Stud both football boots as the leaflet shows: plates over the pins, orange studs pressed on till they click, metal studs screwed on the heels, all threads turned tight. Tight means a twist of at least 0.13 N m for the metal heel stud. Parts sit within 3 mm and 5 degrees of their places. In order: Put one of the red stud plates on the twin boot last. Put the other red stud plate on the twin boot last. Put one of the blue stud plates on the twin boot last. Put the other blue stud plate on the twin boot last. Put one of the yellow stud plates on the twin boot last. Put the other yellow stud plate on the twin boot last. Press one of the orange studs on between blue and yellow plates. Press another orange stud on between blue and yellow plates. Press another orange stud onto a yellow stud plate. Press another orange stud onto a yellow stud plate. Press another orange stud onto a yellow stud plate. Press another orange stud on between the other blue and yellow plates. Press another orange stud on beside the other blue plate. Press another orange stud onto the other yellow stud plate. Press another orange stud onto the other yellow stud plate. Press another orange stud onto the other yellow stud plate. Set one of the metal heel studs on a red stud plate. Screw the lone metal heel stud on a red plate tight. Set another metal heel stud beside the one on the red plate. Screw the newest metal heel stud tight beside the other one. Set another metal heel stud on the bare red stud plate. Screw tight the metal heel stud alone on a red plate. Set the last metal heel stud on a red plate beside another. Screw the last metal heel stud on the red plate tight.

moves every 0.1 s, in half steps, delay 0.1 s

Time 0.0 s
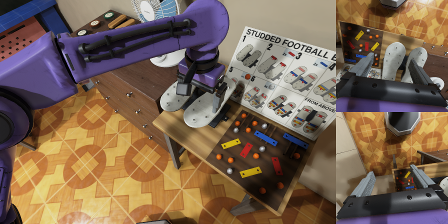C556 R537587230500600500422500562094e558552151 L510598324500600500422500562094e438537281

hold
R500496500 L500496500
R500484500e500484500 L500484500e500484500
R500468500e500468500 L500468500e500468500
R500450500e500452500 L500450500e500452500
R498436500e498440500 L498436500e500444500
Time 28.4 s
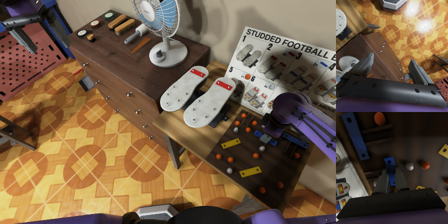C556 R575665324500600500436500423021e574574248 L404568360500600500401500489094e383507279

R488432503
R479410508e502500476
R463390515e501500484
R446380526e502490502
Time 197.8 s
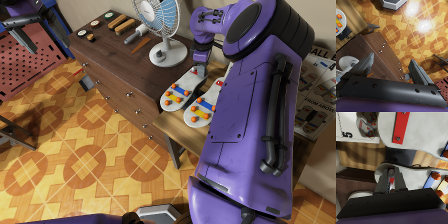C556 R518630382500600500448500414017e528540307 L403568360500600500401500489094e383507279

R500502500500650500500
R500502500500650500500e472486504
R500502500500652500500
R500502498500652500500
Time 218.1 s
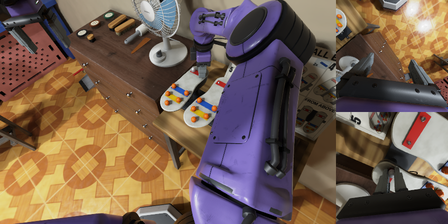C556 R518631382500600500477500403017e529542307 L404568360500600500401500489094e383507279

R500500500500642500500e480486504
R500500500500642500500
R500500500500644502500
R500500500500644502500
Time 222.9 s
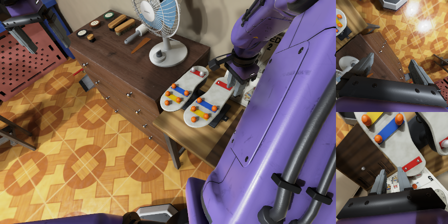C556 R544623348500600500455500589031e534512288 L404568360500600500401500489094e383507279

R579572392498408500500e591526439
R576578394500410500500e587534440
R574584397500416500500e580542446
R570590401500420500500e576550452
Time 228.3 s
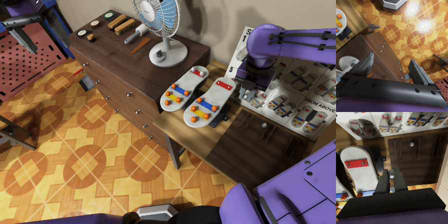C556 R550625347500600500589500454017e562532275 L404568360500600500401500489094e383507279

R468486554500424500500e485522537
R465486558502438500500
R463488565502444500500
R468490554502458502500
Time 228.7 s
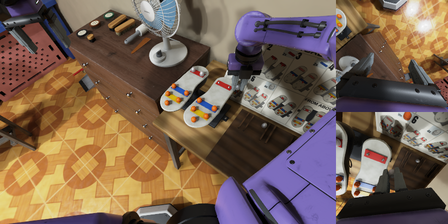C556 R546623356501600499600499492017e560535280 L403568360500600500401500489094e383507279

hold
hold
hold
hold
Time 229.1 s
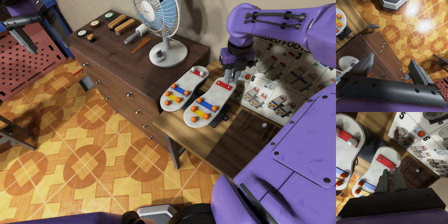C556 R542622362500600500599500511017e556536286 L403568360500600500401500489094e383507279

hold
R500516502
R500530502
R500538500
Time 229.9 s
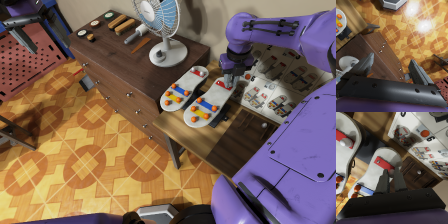C556 R542629363500600500599500511017e555538288 L404568360500600500401500489094e383507279

R500512500
hold
hold
hold
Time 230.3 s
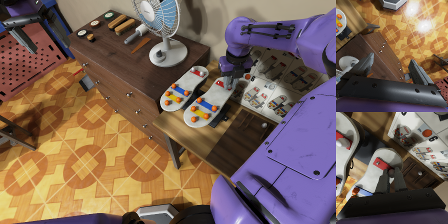C556 R542630362500600500599500511017e555539288 L403568360500600500401500489094e383507279

hold
R500502500500546500500
R500504500500592500500
R500504500500630500500
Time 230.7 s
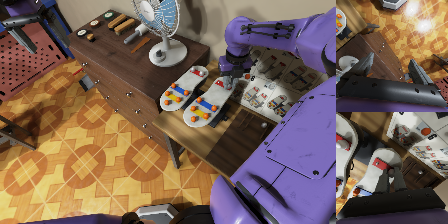C556 R542630362500600500600500493017e554537289 L403568360500600500401500489094e383507279

R500502500500644500500e475472512
R500502500500650500500
R500504500500652500500
R500504498500652500500
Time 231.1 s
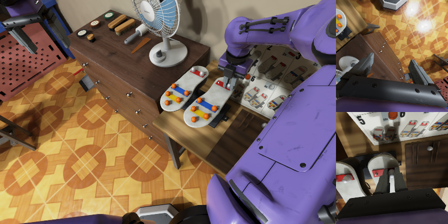C556 R542630362500600500572500431017e551534290 L403568360500600500401500489094e383507279

R500504498500652500500
R500502498500652502500
R500502498500652502500
R500502498500652502500
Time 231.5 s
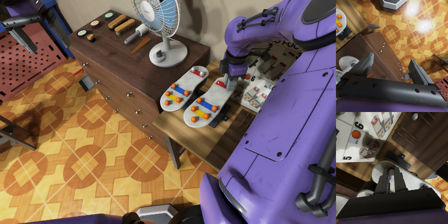C556 R542630362500600501498501400017e545528293 L403568360500600500401500489094e383507279

R500502498498652500500e452480520
R500502498498652500500
R500502500498652500500
R500502500500652500500
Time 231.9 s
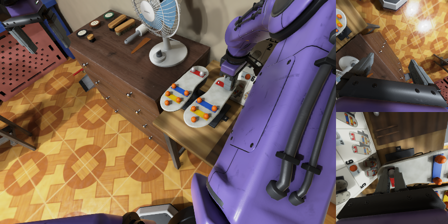C556 R542630362500600500425500434017e538525295 L403568360500600500401500489094e383507279

R500502500500650500500
R500502500500650500500
R500502500500650502500
R500502500500650502500
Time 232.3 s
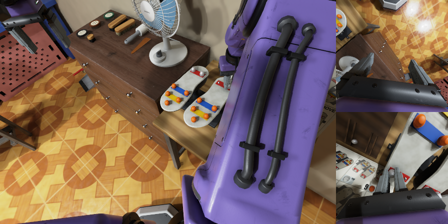C556 R542630362500600500402500520017e527522299 L403568360500600500401500489094e383507279

R500502500500652500500
R500502500500652500500
R500502500500650500500
R500502500500650500500
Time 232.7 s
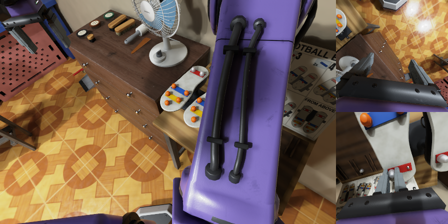C556 R542630362500600500449500586017e519522302 L403568360500600500401500489094e383507279

R500502500500650500500
R500502500500650500500
R500502500500644500500
R500502500500604500500
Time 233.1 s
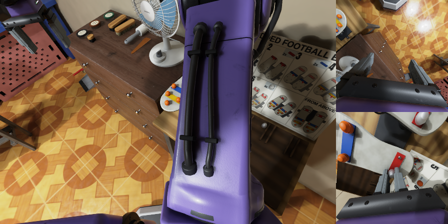C556 R542630362500600500527500596017e511523304 L403568360500600500401500489094e383507279

R500502500500560500500
hold
hold
R500502500500502500500
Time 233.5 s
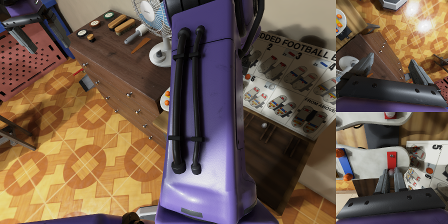C556 R542630362500600500552500586017e509524305 L403568360500600500401500489094e383507279

hold
hold
R500502500500500500511
hold
hold
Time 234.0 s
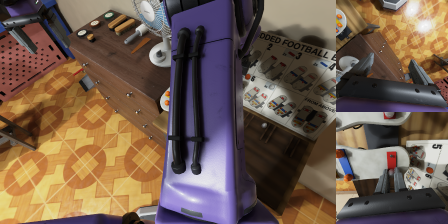C556 R542631362500600500552500585028e509524305 L403568360500600500401500489094e383507279

hold
R500498500500490500500
R500498500500474500500
R500498500500444500500
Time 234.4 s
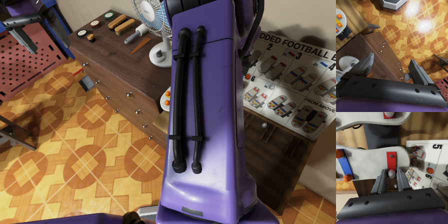C556 R542631362500600500550500586028e509524305 L404568360500600500401500489094e383507279

R500498500500410500500
R500498498500380500500
R500500498500364500500
R500500500500356500500
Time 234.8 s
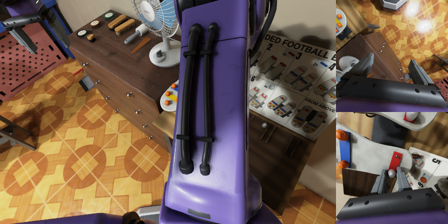C556 R542631362500600500504500600028e514523303 L404568360500600500401500489094e383507279

R500498500500354500500
R500498500500354500500
R500500500500354500500
R500500500500354500500
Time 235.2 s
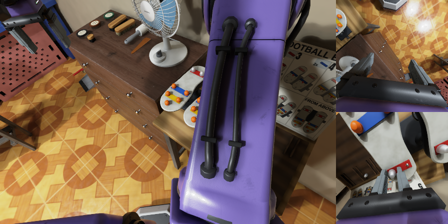C556 R542630362500600500439500579028e520522301 L404568360500600500401500489094e383507279

R500500500500354498500
R500500500500354498500
R498500500500354500500
R498498500500354500500
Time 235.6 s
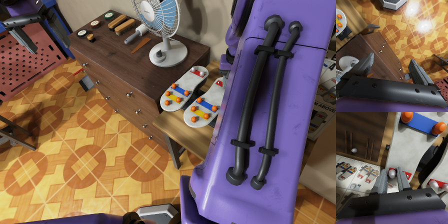C556 R542631362500600500401500511028e528522299 L404568360500600500401500489094e383507279

R500498500500354500500
R500500500500354500500
R500500500500354500500
R500500500500354500500
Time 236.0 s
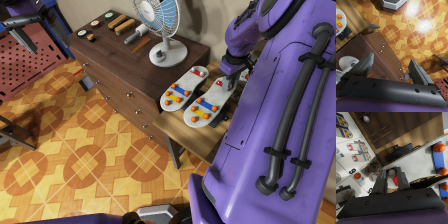C556 R542630362500600500430500429028e538525296 L404568360500600500401500489094e383507279

R500500500500354500500
R500500500500354500500
R500500500500354500500
R500500500502354500500e548532480
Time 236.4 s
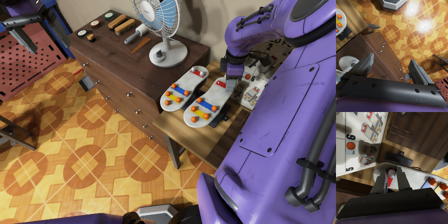C556 R542631362500600499502499400028e545529293 L404568360500600500401500489094e383507279

R500500500502354500500
R500500500502354500500
R500500500500354500500
R500498500500378500500
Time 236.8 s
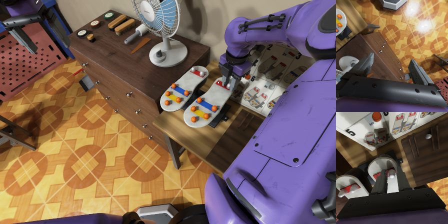C556 R542631362500600500566500425028e550533291 L404568360500600500401500489094e383507279

R500498500500420500500
hold
hold
R500500500500496500472
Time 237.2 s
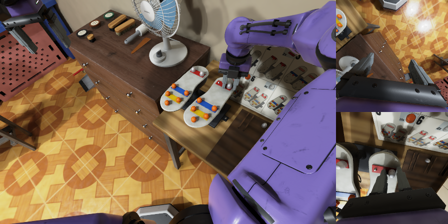C556 R542630362500600500596500470028e553536289 L404568360500600500401500489094e383507279

hold
hold
hold
R500500500500526500500
R500500500500570500500
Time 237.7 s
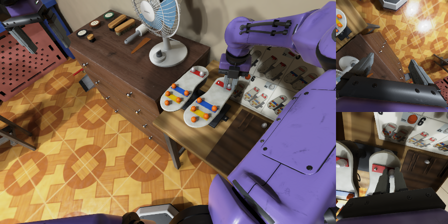C556 R542630362500600500596500471018e553536289 L404568360500600500401500489094e383507279

R500500500500610500500e481480509
R500500500500636500500
R500500500500646500500
R500500500500650500500
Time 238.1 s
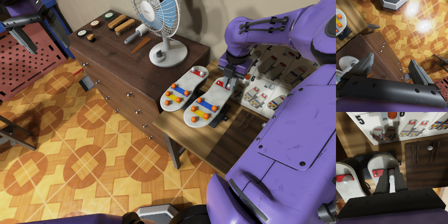C556 R542630362500600500565500424018e549532291 L404568360500600500401500489094e383507279

R500500500500652500500
R500500500500652500500
R500500500500650500500
R500500500500650500500
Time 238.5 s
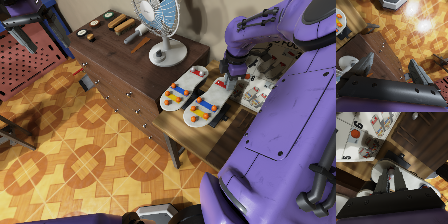C556 R542630362500600500488500401018e542527294 L404568360500600500401500489094e383507279

R502500500498650500500e452480518
R502500498498652500500
R502500498498652500500
R500500500500652500500
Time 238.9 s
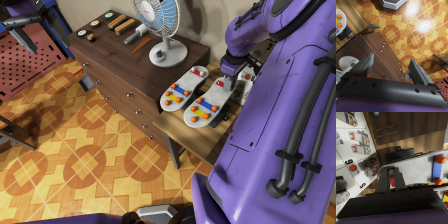C556 R542631363500600500426500433017e537524296 L403568360500600500401500489094e383507279

R500500500500650500500
R500500500500650500500
R500500500500650500500
R500500500500650500500
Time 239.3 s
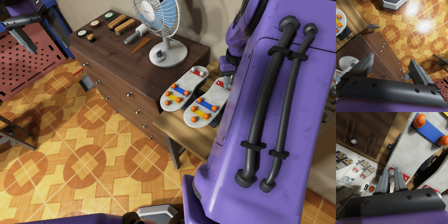C556 R542631362500600500400500510017e528522299 L404568360500600500401500489094e383507279

R500500500500650500500
R500500500500650500500
R500500500500652500500
R500500500500652500500
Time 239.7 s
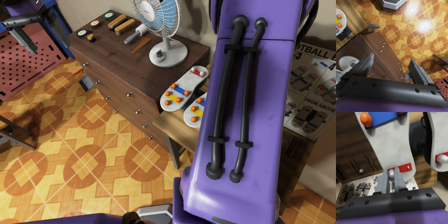C556 R542631362500600500440500580017e520522302 L404568360500600500401500489094e383507279

R500500500500652500500
R500500500500650500500
R500500500500626500500
R500500500500582500500
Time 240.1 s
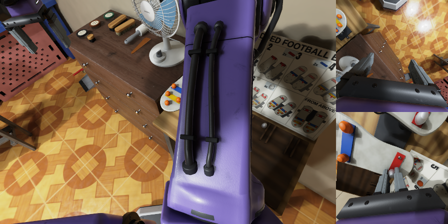C556 R542631362500600500518500598017e512523304 L404568360500600500401500489094e383507279

hold
hold
hold
hold
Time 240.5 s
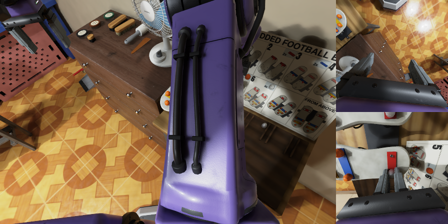C556 R542631362500600500552500586017e509524305 L404568360500600500401500489094e383507279

R500500500500500500511
hold
hold
hold
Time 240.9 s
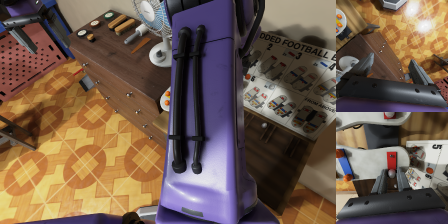C556 R542631363500600500552500586028e509524305 L404568360500600500401500489094e383507279

R500500500500492500500
R500500500500454500500
R500500500500410500500
R500500500500374498500
R500500498500358498500
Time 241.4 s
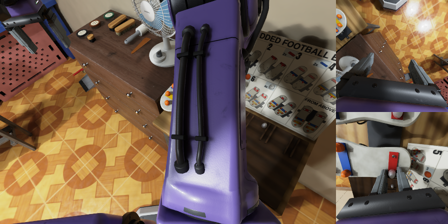C556 R542631363500600500526500596028e512523304 L403568360500600500401500489094e383507279

R500500498500352498500
R500498500498350500500
R500498500498348500500
R500498500500348500500
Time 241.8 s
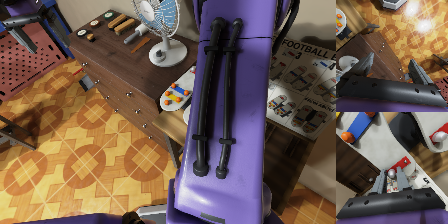C556 R542631362500600500449500586028e520522302 L404568360500600500401500489094e383507279

R500500500500348500500
R500500500500350500500
R500500500500350500500
R500498500500350500500
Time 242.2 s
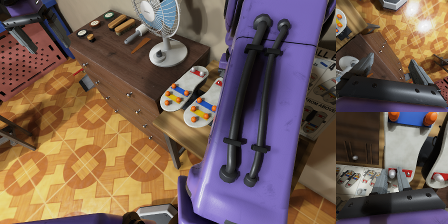C556 R542631362500600500402500520028e528522299 L404568360500600500401500489094e383507279

R500498500500350500500
R500500500500350498500
R500500500500350498500
R500500500500348500500
